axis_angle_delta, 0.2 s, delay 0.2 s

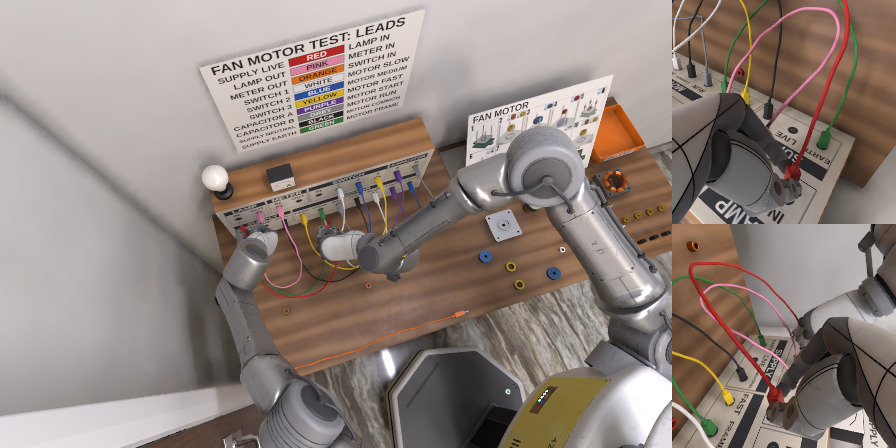R 711 -60 195, 63 -39 -67, 53 85 0, 1, tips 16 38 134, 17 62 135, 7 48 67, -11 47 60. L 881 74 170, 86 -3 -51, 41 65 65, 1, tips 16 -38 134, 17 -62 136, 7 -49 67, -11 -47 60. Base. Camera 480 174 1187, 22 -25 -94, -77 -64 -1

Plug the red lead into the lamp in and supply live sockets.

right position: 0.0 0.0 0.0; gripper: 0.0; thumb: 0.1 1.4 -0.4; index: 0.2 -1.3 -0.5; middle: 0.0 0.0 0.0; ring: 0.0 0.0 0.0
left position: 0.6 -0.1 -0.1; gripper: 0.0; thumb: 0.3 -1.3 -0.4; index: 0.2 1.4 -0.5; middle: 0.0 0.0 0.0; ring: 0.0 0.0 0.0
base: 0.0 0.0 0.0
